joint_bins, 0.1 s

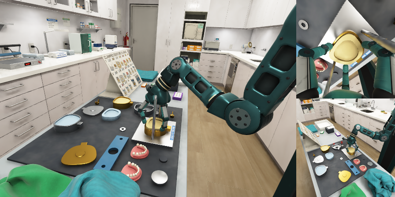R joints 48 8 106 30 -85 134, 377 -249 943, 1 -1 -100, -100 -5 -1, 86, tips 0 -47 152, 48 28 153, -44 25 152. Torso joints 800. Base. Camera 362 345 1287, 8 -92 -38, -99 -11 5

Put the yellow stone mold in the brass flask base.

128 128 128 128 128 128 176 128 126 128 130 129 128 126 129 128 128 128 128 128
